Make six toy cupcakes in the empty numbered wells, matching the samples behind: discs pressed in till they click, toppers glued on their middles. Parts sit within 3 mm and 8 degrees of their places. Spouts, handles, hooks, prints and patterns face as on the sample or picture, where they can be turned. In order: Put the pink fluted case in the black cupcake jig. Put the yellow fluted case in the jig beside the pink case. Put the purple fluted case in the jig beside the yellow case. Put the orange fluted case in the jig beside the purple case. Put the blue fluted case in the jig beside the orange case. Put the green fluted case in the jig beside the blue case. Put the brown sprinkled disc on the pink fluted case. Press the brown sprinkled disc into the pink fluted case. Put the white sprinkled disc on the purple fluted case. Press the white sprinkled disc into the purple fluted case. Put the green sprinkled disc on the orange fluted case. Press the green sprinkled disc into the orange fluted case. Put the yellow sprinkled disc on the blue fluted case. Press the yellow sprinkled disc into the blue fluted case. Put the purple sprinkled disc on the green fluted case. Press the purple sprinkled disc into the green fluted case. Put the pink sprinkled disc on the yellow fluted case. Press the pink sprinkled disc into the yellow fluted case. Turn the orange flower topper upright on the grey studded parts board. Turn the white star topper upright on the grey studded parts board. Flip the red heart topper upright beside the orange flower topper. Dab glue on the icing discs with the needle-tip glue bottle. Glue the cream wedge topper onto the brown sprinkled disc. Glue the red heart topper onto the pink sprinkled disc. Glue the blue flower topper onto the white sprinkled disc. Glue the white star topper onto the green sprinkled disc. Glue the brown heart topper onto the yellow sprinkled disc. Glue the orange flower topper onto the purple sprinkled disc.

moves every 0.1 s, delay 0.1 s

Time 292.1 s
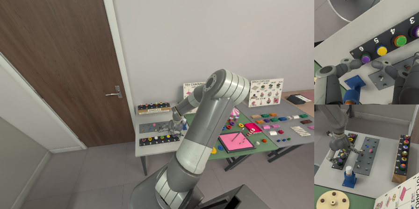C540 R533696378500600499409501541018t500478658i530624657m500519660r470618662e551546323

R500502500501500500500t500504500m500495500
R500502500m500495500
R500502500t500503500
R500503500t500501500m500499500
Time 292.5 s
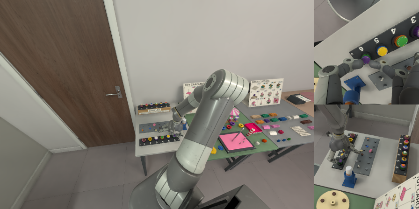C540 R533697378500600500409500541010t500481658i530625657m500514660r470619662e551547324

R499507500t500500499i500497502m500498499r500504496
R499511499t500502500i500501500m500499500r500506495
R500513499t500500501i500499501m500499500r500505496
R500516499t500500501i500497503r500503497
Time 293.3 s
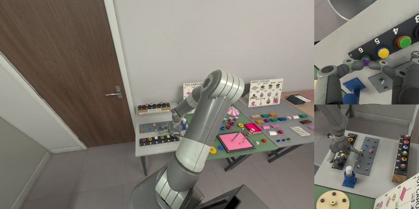C540 R533699379501600500409501541008t500482653i530618663m500514655r470621660e551548327

R500507499i500498501r500498501
R500499499
R500498499i500499500
Ri500499500
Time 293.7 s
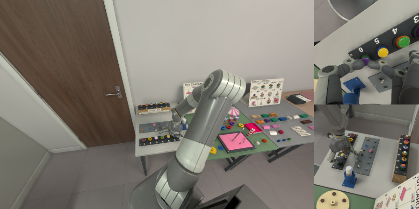C540 R533698378501600500409501541007t500482656i530616664m500512658r470613667e550547325

hold
Rt500500501
R500500500r500505496
R498494501501499500500t500496501i500503498m500505501
R495489504501497500500t500489502i500506496m500513501r500505496
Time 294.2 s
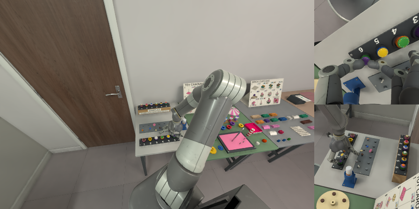C540 R533697378501600500408501540008t500482657i530615664m500513659r470614666e550547324

R486488509502491499500t500485501i500507495m500518501r500512490
R478491515504486499500i500507495
R474496519505484500500t500492500i500505496m500509500r500509492
R473499519505484500500r500503497e497505509
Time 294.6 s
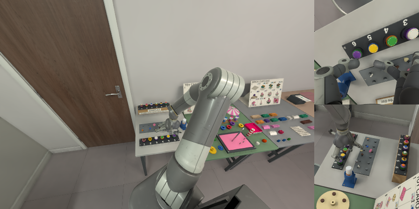C540 R525693384501600505403500522038t500468658i530624658m500530660r470624658e547545325

R474500519505484500500e498506510
R473500519505483501500e496505510
R473500518505483502500e497505510
R474500518505484502500e498506510
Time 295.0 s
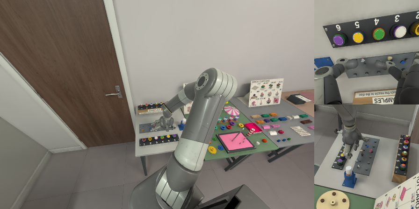C540 R512693392498599512400498497042t500466658i530625657m500531660r470625657e545548329

R475500519505484502500e500508511
R474501518505484502500e501509511
R474500519505484502500e502510511
R474501519505484502500
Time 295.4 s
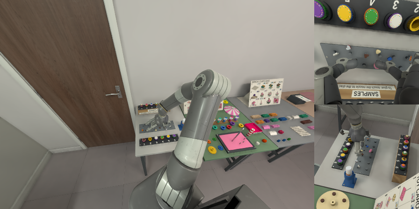C540 R501693401491598518404497472042t500466658i530625657m500531660r470625657e546552335

R474503519504484503500
R476505517504485503500
R483509513503489503500
R490511507502494502500
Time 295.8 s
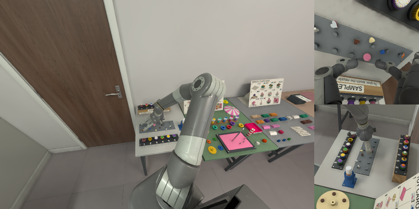C540 R490695408483597520412495452042t500466658i530625657m500532660r470625657e547559341

R497508503
R499502501501499500500
hold
hold
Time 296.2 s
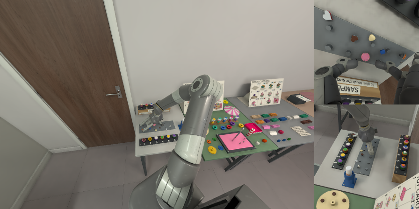C540 R489697409482596521414495450042t500466658i530625657m500532660r470625657e547560343

R501507500499501500500t500507500m500496500
R501513499t500508500m500495500
R500512500
R500508500m500495500
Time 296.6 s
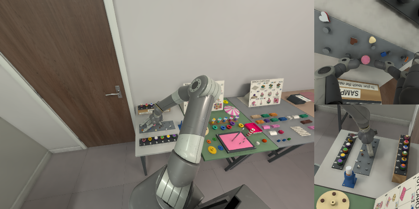C540 R490701409483596520413495450032t500472658i530625657m500527660r470625657e546562345

R500504500t500502500m500495500
Rt500502500m500495500
Rm500495500
Rt500503499m500495500
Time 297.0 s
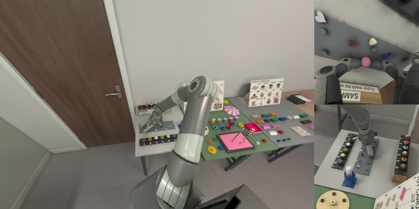C540 R490702409483596520413495450023t500475658i530625657m500521660r470625657e546562345

Rt500504499m500495500
Rt500504500m500495500
Rt500499500m500499500
Rt500499499i500498502m500498498r500496503
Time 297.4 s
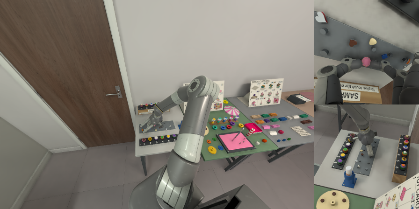C540 R490702409483596520413495450020t500476658i530625657m500519661r470624657e546562345

R500499500i500496503m500498498r500494505
R500492499t500502499i500496504m500497499r500494505
R499483497499499499500i500497503m500498500r500495504
R497478487495496496500i500495504
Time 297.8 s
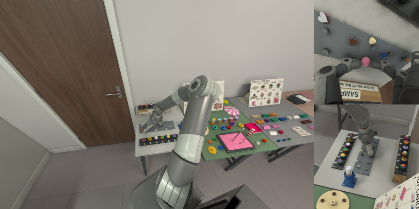C540 R489697408484597519414495449019t500476657i530621660m500518660r470618663e546560343

R494480476490494494500i500498502r500497502
R493487471488492492500
R492494468487491490500t500501500
R491498467487491489500
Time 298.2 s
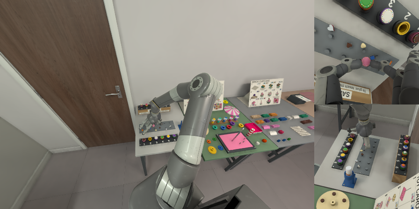C540 R487693396493600503419496441019t500476658i530618663m500518660r470615664e543557342

R491500467488492489500
R492501467488492488500e478504512
R492501467488491488500
R492502467488491488500
